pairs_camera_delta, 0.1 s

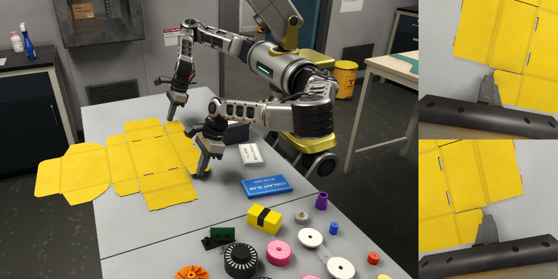R -158 -87 1315, -31 87 39, -34 -48 81, 0. L -27 96 1000, -29 88 37, -35 -46 82, 0. Base. Camera 623, -2 -86 -51

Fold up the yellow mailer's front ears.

R: position x=+3 y=-11 z=-19 rotation rx=-0.5 ry=-0.1 rz=-0.4 | L: position x=-4 y=-22 z=-1 rotation rx=+0.6 ry=+0.1 rz=+0.4 | base forward=+0 left=+0 turn_left=+0.0
